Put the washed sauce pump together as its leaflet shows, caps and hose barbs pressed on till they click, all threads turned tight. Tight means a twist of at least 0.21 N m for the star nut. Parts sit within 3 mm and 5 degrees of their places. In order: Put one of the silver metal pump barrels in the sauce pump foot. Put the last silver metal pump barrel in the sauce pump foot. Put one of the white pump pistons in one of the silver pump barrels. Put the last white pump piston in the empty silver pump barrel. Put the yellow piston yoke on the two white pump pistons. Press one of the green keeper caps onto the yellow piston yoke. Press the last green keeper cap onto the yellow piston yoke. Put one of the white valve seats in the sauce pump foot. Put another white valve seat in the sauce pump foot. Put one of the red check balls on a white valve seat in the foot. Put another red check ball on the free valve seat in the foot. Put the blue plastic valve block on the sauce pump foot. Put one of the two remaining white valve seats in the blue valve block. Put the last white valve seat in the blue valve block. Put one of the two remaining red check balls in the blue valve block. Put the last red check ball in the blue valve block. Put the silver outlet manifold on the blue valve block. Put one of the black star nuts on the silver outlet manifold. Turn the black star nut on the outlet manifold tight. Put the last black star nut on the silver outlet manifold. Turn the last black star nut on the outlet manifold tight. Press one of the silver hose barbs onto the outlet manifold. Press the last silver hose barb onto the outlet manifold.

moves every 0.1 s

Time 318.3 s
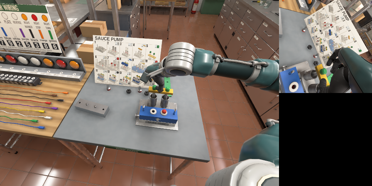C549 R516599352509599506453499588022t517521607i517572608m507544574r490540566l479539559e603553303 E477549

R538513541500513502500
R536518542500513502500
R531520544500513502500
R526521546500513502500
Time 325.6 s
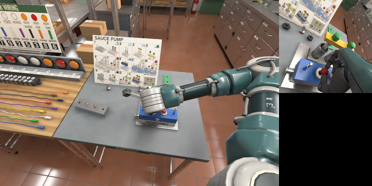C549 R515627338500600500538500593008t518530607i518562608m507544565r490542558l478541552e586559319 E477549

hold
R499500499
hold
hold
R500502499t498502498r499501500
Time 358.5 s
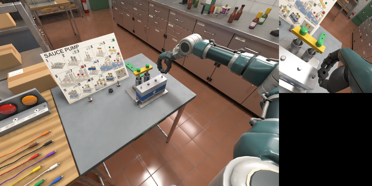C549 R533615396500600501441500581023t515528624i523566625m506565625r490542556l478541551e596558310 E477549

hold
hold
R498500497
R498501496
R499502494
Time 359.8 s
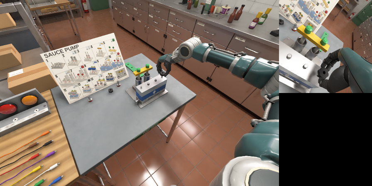C549 R532618393500600501441500581023t515528624i523566625m506565625r490542556l478541551e597559309 E477549

R500502499
R500502499
R500502498
R499503498
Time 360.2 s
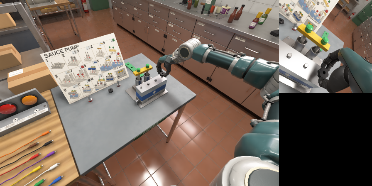C549 R532619393500600501441500581023t515528624i523566625m506565625r490542556l478541551e597559309 E477549

R499504498
R499505499
R499504499
hold
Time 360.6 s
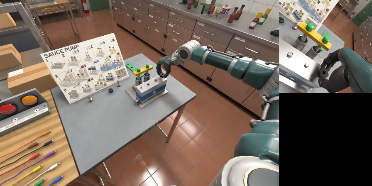C549 R532621393500600501441500581023t515528624i523566625m506565625r490542556l478541551e597560309 E477549

R499499498
R500499498
hold
hold
Rt503516496i498488497r499501500l500501500
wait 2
R500499499500501500500t502513497i499490497m500495499
R499499499500502500500t502512497m500496499
R499499498500512500500t502511497i499491497
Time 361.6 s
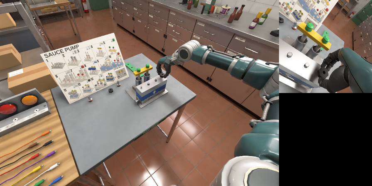C549 R532620393500600500442500581023t515528624i524566626m506566625r489543556l478542551e597560309 E477549

R499499498499526500500t502510498m500497499
R499499498499536500500
R499500498499543499500
R499500498500548499500
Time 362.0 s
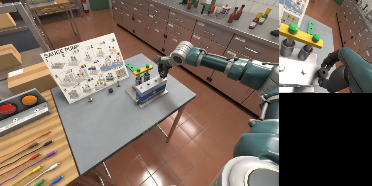C549 R532620393500600500482500598023t515528624i524567625m506566625r489543556l478542551e596560310 E477549

R499501498500553500500
R499501498499555500500
R499501498499557500500
R499502498498557499500
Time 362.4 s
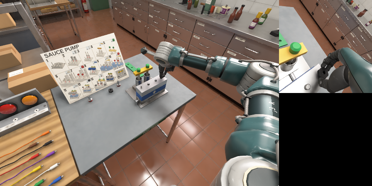C549 R532620394499600501554500584023t515527624i524566625m506566625r489543556l478542551e585563320 E477549

R499502497498557499500e453508527
R499502497498556499500t502510497i499493498
R499502497498541499500t501504499i499497499m500499499
Rt500499500i500501500m500501500
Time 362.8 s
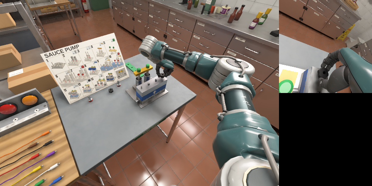C549 R532620394500600501595500532023t515527624i524566625m506565625r489543556l478542551e568566328 E477549

R500501497499489500500i500501500m500501500
R501501497500464501500t500498500i500502500m500502500
R500499498501448501500t500498500i500502500m500503500e542491480
R500498499501444501500t500498500i500502500
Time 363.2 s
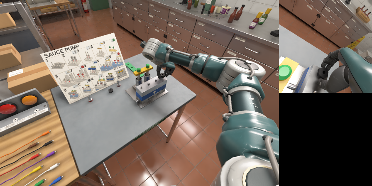C549 R533620393500600500580500560029t515524624i524569625m506568625r489543556l478542551e577565324 E477549

R499497500501443500500
R499499500501443500500t500499500r500499502l501499502
R498498499501443501500m500501500r501497504l500499502
R498497499501445502500r500498507l501498505e528490476
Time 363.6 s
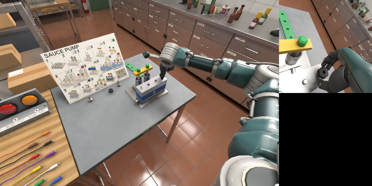C549 R532621393501600499523500597031t515523624i524570625m506569625r490542557l478542552e592562314 E477549

R499497499501449502500r500499505l500499503
R499497500501455501500r500500504l501498504
R499498500502459501500t500501500r500500504l501499504
R499498500502472502500t500505500m500496500
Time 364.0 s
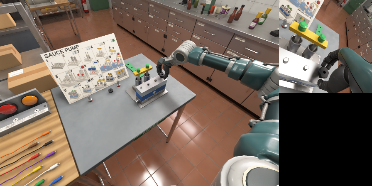C549 R532621393502600500451501587032t515523624i524570625m506570625r490540564l479539558e597560309 E477549

hold
R499498499500509501500t500504500m500496500
R499499498499526500500t501508498i499496499m500498499r500500499
R499500498499537500500t502521494i499490498m500492497r500500497l500500498
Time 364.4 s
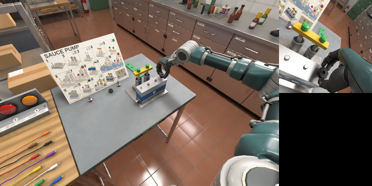C549 R532621393500600500450500586028t514526625i524570625m506568625r490540566l479539559e597561309 E477549

R499500498500543500500t504530488i498485496m499486494
R498500499500548500500t504526490m499487495r500500497l501500497
R498500499499553499500t505525491r500500497e477504521
R499500499499556499500t505523492m500489496l501501498
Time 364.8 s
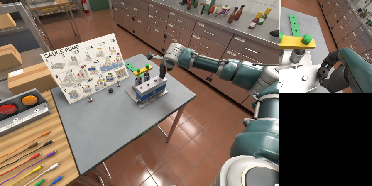C549 R532620393499600500518500598021t513530624i523568625m505565624r490540563l479539556e591562314 E477549

R499500499499557499500t505521493i499488497m500490497r500500497l500500498
R499501499499557499500t505519494i499490498m500492498l500500498
R499501499498557499500t504517495i499491498m500493498r500501497l500500498e453507527
R499502498498557499500t504515496i499493499m500495498r500500498
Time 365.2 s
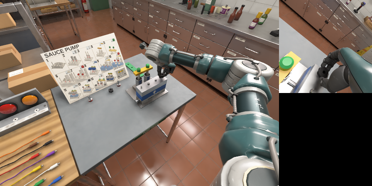C549 R532620394499600501576500565022t514529624i524567625m506565625r490540560l479539554e576565325 E477549

R500502498499542499500t502507498i499497499m500498499r500500499
R500502497499519499500t500501500i500501500m500501500r500500501l500500501
R501501498499489500500t500499500i500501500
R501501498500464500500t500499500i500502500m500502500e528494488
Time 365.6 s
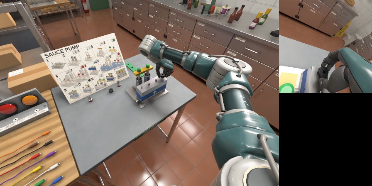C549 R532620393500600500595500530025t513527624i524569625m506566625r490541560l478540554e569566328 E477549

R500500499501449500500t500498500i500502500m500502500r500500501
R500498499501444500500i500502500m500503500
R500498499501443500500
R500498499501443501500i500499500m500501500e539492472
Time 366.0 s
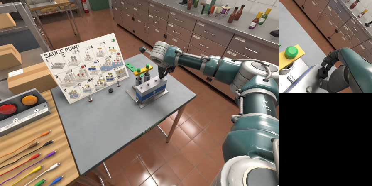C549 R532621393501600500550500587030t513525624i524571625m506569625r490541560l478540554e585563319 E477549

R499497499501444501500i500498500
R499497499502445501500t501498500r500500502l500500502
R499498499502449501500e519493483
R499498499501455501500r500500502
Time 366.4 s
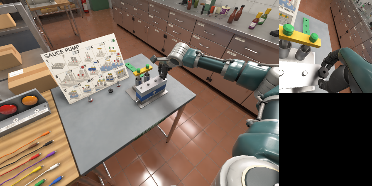C549 R532621393501600500477501597030t514524624i524569625m506569625r490540562l478540556e596561310 E477549

R499497500501460501500l501500501
R499497500501472502500r500500501
R499497500501487502500
Ri500501500m501501500r500500502l500500501
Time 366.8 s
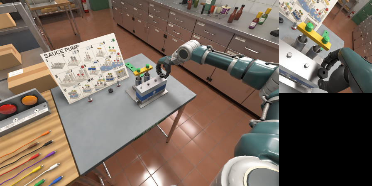C549 R532620393500600500441500581031t514523624i524569625m506569625r490540563l479540557e597560309 E477549

R499499498t501500500l500500502
Rr500500502
Rt501504500i500497500m500497501r500500502l500499502
Rt500505500i500496500m500496501
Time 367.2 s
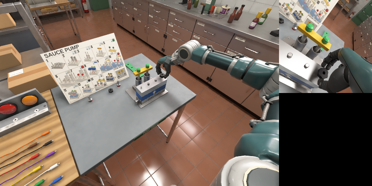C549 R532620393500600500441500581028t515525624i524568625m506569625r490540566l479539559e597560309 E477549

R500500498500505499500i500496500m500496500l500500501
R500501498500519499500t500504499i499499500m500499499
R500501498499532499500t501513496i499495498m500495497r500500497l501501498
R500501498499540500500t502520494i498491497m499491496
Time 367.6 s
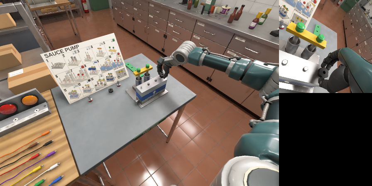C549 R532621393500600500468500595024t515528624i524567625m507568625r490540565l479540559e597560309 E477549

R499501499499546500500t503522493i498489497m499489496r500500497l501500497
R499501499500551500500t503524492i498488497m499488496r500500497l500500497
R500501499499554499500
R500501498499556499500i499487497m500488496r500500497l500500498e466504527
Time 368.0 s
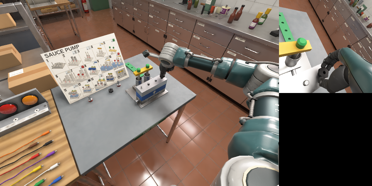C549 R532620394499600500537500593023t515528624i523566625m506566624r490540561l479540555e590562316 E477549

R500502498499557499500t502523492i499488497m500489496r500500497l500501498
R500502497499557499500t502522493i499489497m500490497l500501498
R500503497498557500500t501520494i498491497m500491497r500501497l500501498
R500503497497550500500t501513496i499495498m500494498r500500499
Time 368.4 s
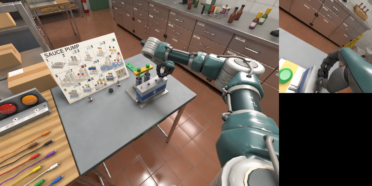C549 R532619394499600502592500540023t515528624i524565625m507566625r491541558l479541553e574564326 E477549

R500503496498530499500t500503500i500499500m500499500r500500501l500500501
R500502496499504499500t500499500i500501500m500501500
R500502497499476500500t500499500i500501500m500501500e519493492
R500501498500456501500t500499500i500502500m500502500
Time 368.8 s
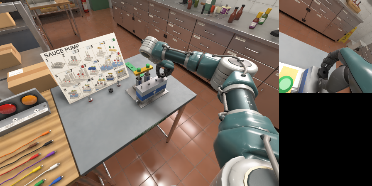C549 R532620393501600500590499544027t516525624i524567625m507567625r491541559l478541554e571565327 E477549

R500499499500445501500t500499500i500502500m500503500
R500499498500442500500m500501500
R499499499501442500500
R498498499501443501500e537492472
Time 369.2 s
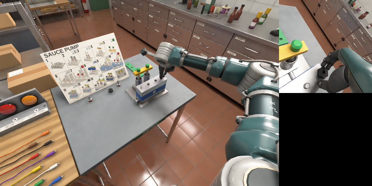C549 R532620393501600500533500594030t516524624i525569625m507569625r491541559l478541554e587562318 E477549

R499497499501443501500
R499497499501445501500r500500501l500499501e524489479
R499498499501451502500t499499500i500501500m500501500r500500502l500499502
R498497499501457502500i499500500
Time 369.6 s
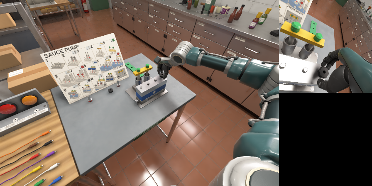C549 R532621393501600499464501593031t515524624i525570625m507569625r491540561l478540555e596559310 E477549

R498497499502465502500t499504500i499501500m500497500r499500506l501499505
R499497500502479502500t500505500m500496500
R500498499501497501500
R500499499500518500500t501509498i500496500m499498499r501500500l500501500
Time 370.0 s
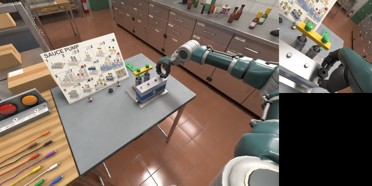C549 R532620393500600500445500584028t515526625i524571625m507567625r490540566l479539560e597559309 E477549

R499500498499532500500t501518494i499491498m499493497r500500497l500500497
R498500498499540500500t501518494i499491498l501500497
R498500499500546500500t502518494i499492498m500492497r500500497l501500497
R498500499500551499500t503520494i499491498m500491497r500500497l501501497
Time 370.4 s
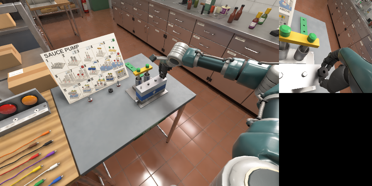C549 R532621393500600500500500600023t514529624i524568625m506566624r490540563l479539556e595560311 E477549

R498500499500554499500t504522492i499490497m500490496
R499500499499556500500t504523492i498489497r500500497l500500498
R499500499499557500500i498490497r500500497l500500498e459506529
R499501499499558499500t504522493i499491498m499491497l500500498
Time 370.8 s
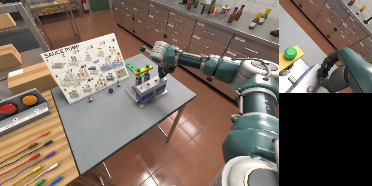C549 R532620393499600500562500579022t514529624i523567625m506565624r490540559l479540554e583563321 E477549

R499501499498557499500t504521493m500492498r500501498l500501498
R499501498498550499500t502514496i499494499m500495499l500500499
R500501498499530499500t501503499i499499499m500499499r500500501l500500501
R500501498500505499500t500499500i499501500m500500499e494499503
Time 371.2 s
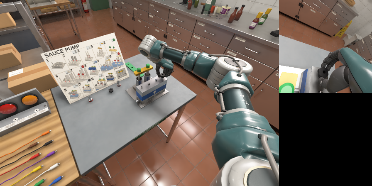C549 R532620393500600501597500525024t514527624i523568624m506566624r490541558l478540553e568566328 E477549

R501501498500476500500t500499500i500502500m500501500
R501500499500456500500t500499500i500502500m500502500
R500498499501446500500e541492479
R499498499501444500500i500499500m500501500
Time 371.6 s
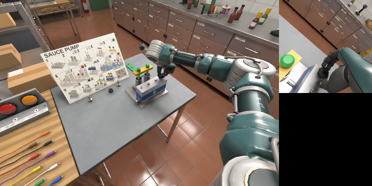C549 R532620393500600500566500575029t514525624i523570624m506568624r490540559l478540554e579563323 E477549

R499497499501443501500i500498500
R500498499501443501500
R500498499501444501500e531493474
R499498499502446501500i500499500
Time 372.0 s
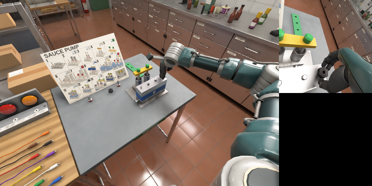C549 R532621393501600499504501600028t514526624i523569625m506568624r490540559l478540554e593561313 E477549

R498498499501452501500i500498500e515492486
R499498499501457501500i500497500m500499500
R499497500501465501500
R499497499502479502500
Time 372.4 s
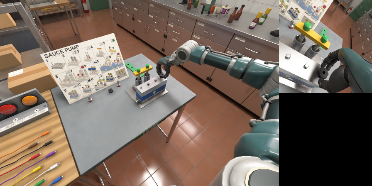C549 R532621393501600500443501582027t514526624i523568625m506567624r490540559l478540554e597559309 E477549

R499498498i500498499
hold
Ri500498499
Rt501500500i500501500m500502501r500500504l500499504
Rt501502500m500501501r500500507l500499506
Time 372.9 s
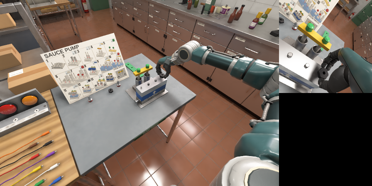C549 R532621393500600501441499581028t514525624i524568624m506568624r490540560l478540554e597559309 E477549

R500500498500502499500t502517496i499494499m500494498r500500504l501500504
R500500498499512499500t504530490i498486497m500486495r500501499l501501499
R499500499499526500500t504535485i498482495m499483493r500500497
R499500499499536500500t504531487i498483495m499486494r500500497
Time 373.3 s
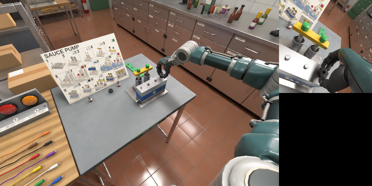C549 R532621393500600500455500589022t514529624i523567625m506566624r491541563l479540557e597559309 E477549

R499501499500543499500t504527490i498485496m500488496r499500497l500500498
R499501499499548499500t505525491i498486496l500500498
R499501499499553500500t504522492i498489497m500491497r500500497l500500498
R499502499499555500500t504519494i499491498m500492498r500501497l500501498
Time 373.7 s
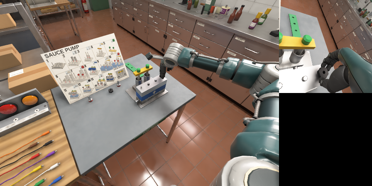C549 R532621394500600500509500600022t514529624i524567625m506566624r490540560l479540555e591561315 E477549

R499502498499557499500t504516495i499492498m500494498l500501498e461506529
R500502498498557499500t504514496i499493498m500496498r500501498l500501498
R500503498498557499500t504512497i498494499m500496499r500501498l500501498
R499503497498556499500t503511497m500497499r500501499e454507523
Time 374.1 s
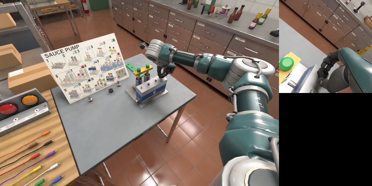C549 R532620394499600501582500557023t514528624i524567625m506565624r490542557l478542552e576564325 E477549

R499503497498541499500t501505499i500498500m500499500l501500500
Rt499500500i501500500m500500501r500499501l500499501
R500502498499489500500t500499500i501501500m500501500
R501501498500464500500t501498500i500502500m500502500
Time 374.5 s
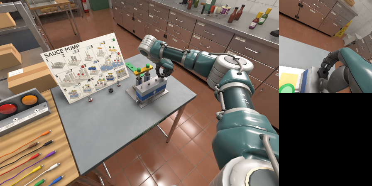C549 R532620394500600501595500530025t513527624i525568625m506567625r490541557l478541552e569564328 E477549

R501500498500449500500t501498500i500502500m500502500
R500498498501444500500m500502500
R499498499501443500500i500500499m500501500e541491474
R499498499501443501500t499500500i500499500
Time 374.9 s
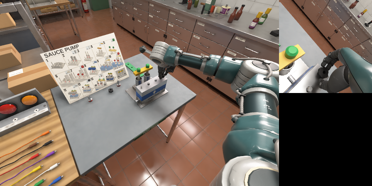C549 R532621393501600500551500586030t514525624i525570625m506569625r490541557l478541552e585562319 E477549

R499498499501444501500t500499500r500500502l501499503
R500499499501445501500i499501500m500501500r500499506
R499498499501449501500t501499500i499501500e519492483
R499498499501455501500l500500502
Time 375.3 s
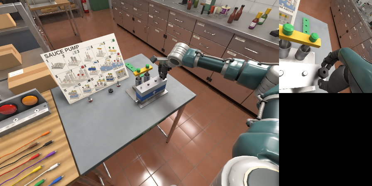C549 R532622393501600499478501598031t514524624i524570625m506570625r490540562l479540555e595560311 E477549

R499497500501459501500t501501500r500500504l500499505
R499497500501472501500t500504500i500496500m500496500
hold
R499499498500509501500t500504500i500496500
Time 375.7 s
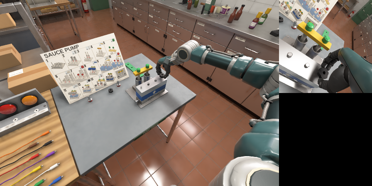C549 R532621393501600500442500582028t515525624i524568625m506568625r490540566l478539559e596559309 E477549

R500500498499526501500t501507498i500497499m500498499l501500499
R500500498500537500500t502518495i499493498m500493497r500500497l501500497
R500500498500543499500t503525491i498488496m500488495
R499500499500548499500t503525491i498487496m499487495r500500497l501500497
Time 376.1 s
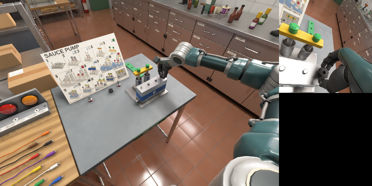C549 R532621393500600500483500598023t515529624i524567625m506567625r490540564l479539557e595559311 E477549

R499500499499552500500r500500497l501500497
R500500499499555500500t503523492r500500497
R500501498499557500500t502522492i498489497m500489496r500500497l500500498
R500501498499557499500t502521493i498490497m500490496r500500497l500500498e459506527
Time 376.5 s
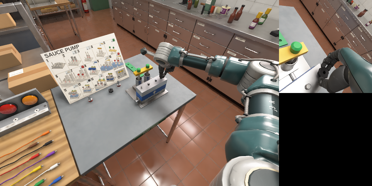C549 R532620393499600500554500584023t515528624i524566625m506566624r491540560l479539554e584562320 E477549

R500501497498557499500t501519494i498491498m500491497l500501498
R500502497498556499500t501517495i499492498m500493497
R500502497498541500500t500508498i500496499m500497499
Rt500500499i501500500m500501500r500500501l500499501
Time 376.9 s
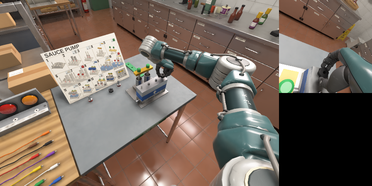C549 R532620393500600501596500527023t515528624i524566625m506567624r491540558l479540552e569565328 E477549

R500501497500489500500t500499500i500501500e508496497
R500501497500464500500t500499500i499502500m500502500
R500499498501448500500t500499500i499502500m500502500
R501498499501443500500m500501500
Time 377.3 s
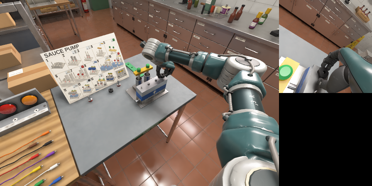C549 R532620393500600500580500560028t516525624i524569625m506569624r491539559l479539554e577563325 E477549

R500498499501442501500e544491472
R499498499501442501500i500499500m500499500
R498498499501443501500
R498498499501443501500t499501500
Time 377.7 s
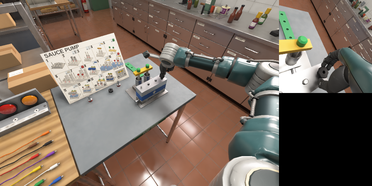C549 R532621393500600500524500597029t516525624i524569625m506569624r491539559l479539554e591560314 E477549

R499498499501448501500e519492483
R499497499502454501500
R498497499502459502500
R499497499502470502500
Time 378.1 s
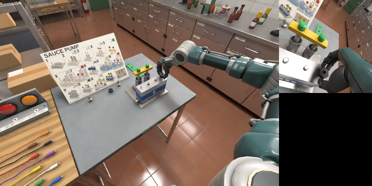C549 R532621393501600499458501591028t515525624i524569625m506568624r491539559l479539554e596558310 E477549

hold
hold
hold
Rt500502501i500497501m501498501r499501507l500500506
